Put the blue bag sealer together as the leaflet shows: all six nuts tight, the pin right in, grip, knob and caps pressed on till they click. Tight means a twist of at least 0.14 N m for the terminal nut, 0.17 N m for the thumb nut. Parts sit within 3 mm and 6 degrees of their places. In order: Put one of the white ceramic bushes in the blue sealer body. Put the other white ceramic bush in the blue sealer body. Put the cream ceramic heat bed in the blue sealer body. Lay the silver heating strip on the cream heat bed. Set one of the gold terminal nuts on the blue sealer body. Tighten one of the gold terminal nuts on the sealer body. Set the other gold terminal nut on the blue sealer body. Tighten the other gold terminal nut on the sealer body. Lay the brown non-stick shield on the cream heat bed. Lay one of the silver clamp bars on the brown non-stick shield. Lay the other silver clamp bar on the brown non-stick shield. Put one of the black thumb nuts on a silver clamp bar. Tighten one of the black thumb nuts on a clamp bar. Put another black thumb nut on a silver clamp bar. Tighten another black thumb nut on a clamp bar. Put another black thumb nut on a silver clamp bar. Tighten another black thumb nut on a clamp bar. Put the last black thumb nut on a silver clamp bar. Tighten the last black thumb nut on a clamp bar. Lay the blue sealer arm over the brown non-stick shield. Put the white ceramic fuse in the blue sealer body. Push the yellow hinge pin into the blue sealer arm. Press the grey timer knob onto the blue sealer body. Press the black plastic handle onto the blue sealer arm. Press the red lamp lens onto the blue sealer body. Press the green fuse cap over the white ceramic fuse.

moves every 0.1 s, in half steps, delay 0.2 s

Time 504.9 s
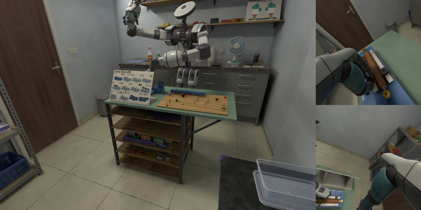C525 R440480680500600500438500422119t521486652i530630654m506630655e421494788 L469623654501600500595499469018t521461653i534424655m509423654e600545621

L500500500497430501500i500497500m500498500
L499500502497424501500
L499500502497416501500i500499500m500499500e478552523
L501502503497406501500
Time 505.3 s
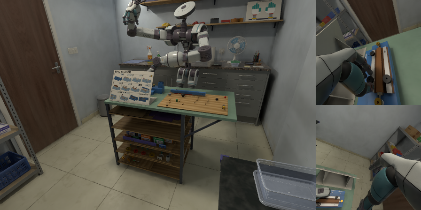C525 R440480680500600500438500422119t521486652i530630654m506630655e421494787 L470623653501600501598499518024t521464653i534420655m509420654e603550622

L499502502496400500500e436554535
L500506504496396498500
L498504504495400497500e409548549
L498504504495412497500
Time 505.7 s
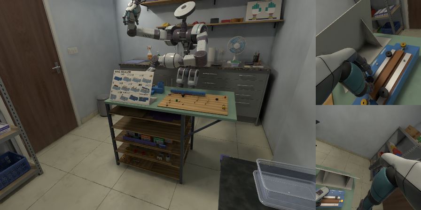C525 R440480680500600500438500422119t521486652i530630654m506630655e421494787 L470623654500600502564499577024t521464653i534419655m509420654e596562628

L497502501495432497500e432528543
L501504503497464496500
hold
hold
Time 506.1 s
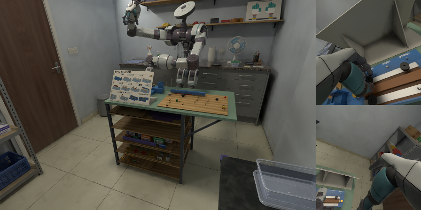C525 R440480680500600500438500422119t521486652i530630654m506630655e421494787 L469624654499600501512500599025t521464653i534419655m509420654e581571637

L503502499499500497500
Lt500498500i500504500m500502500
Lt500496500i500506500m500505500
Lt500496500i500506500
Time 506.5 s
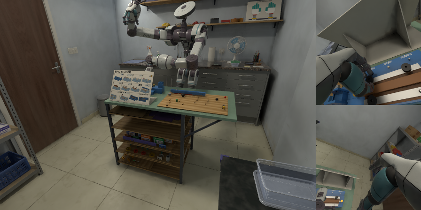C525 R440480680500600500438500422119t521486652i530630654m506630655e421494788 L470624654500600500510500599024t521464653i534419655m509420654e579571638

Lt500496500i500501499m500505500
Lt500499500i499503499m500501500
Lt501494498i499505498m500502498
Lt501491497i499507498m500504497
Lm500504498
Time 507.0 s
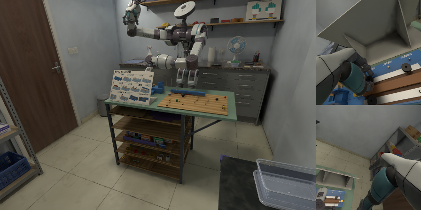C525 R440480680500600500438500422119t521486652i530630654m506630655e421494788 L470624654500600500510500599017t522461653i534423655m509424654e579571639

L499500502500506500500
L499500502500520500500i499507498
L502500501500538500500m500504499
L502500501502562501500e554468462
L503500499502582501500t500491498m499505498
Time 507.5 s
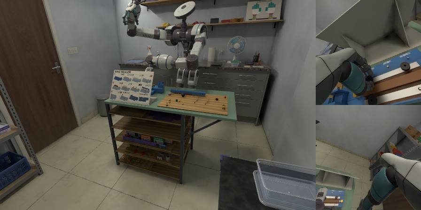C525 R440480680500600500438500422119t521486652i530630654m506630655e421494788 L469624654501600500516500599015t522460652i534424655m509424654e580570638

L501498498502596501500t501490497i498508498m499506498e583452454
L501498498502600501500t501488497
L501498498504594502500e566450466
L502500496504586502500
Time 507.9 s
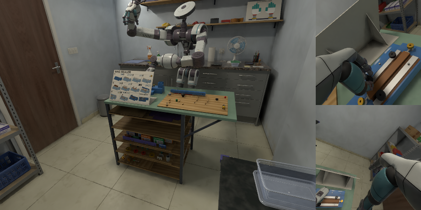C525 R440480680500600500438500422119t521486652i530630654m506630655e421494788 L470624654501600499566500575015t521460652i534424654m508425654e593562629

L500500496504576502500
L499500497504566500500
L500500496504560500500
L499500497504560500500
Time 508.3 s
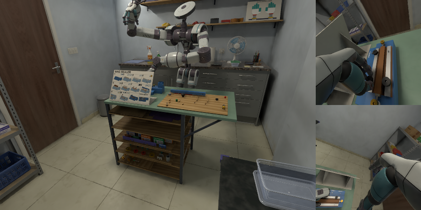C525 R440480680500600500438500422119t521486652i530630654m506630655e421494788 L470624654501600498598499520014t522460653i534425655m508425654e603552623

L499500497504560500500
L498500499503558499500
L500500500502558501500
L500500500503560499500
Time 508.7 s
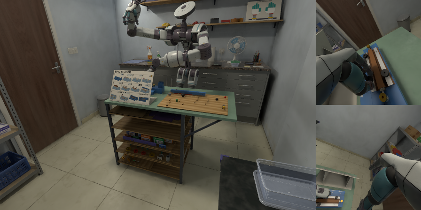C525 R440480680500600500438500422119t521486652i530630654m506630655e421494788 L470624654501600499597499476014t522460653i534425655m508425654e602545621

L499500497503562499500
L499500497503556499500e463514513
L500502500503532499500
L500500500501510498500
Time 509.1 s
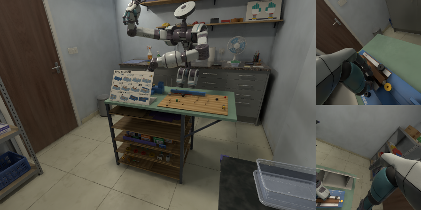C525 R440480680500600500438500422119t521486652i530630654m506630655e421494788 L470623653500600499577500436014t522459653i534425655m508425654e597547623

hold
Lt499488496
hold
Lt499490497i499507498m500504498
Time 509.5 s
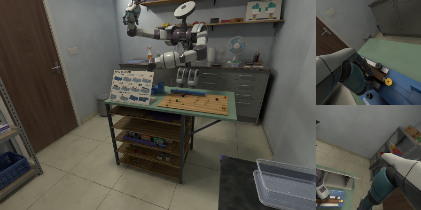C525 R440480680500600500438500422119t521486652i530630654m506630655e421494788 L470623653500600500567500426014t522459653i534425655m508425654e593548624

L500500500500488500500t500495499i500503499m500502499
L500498500500468500500t501500500i500499500m500501500
L500496500500452500500t501500500m500499500
L499496502499444502500t501501500i499499500
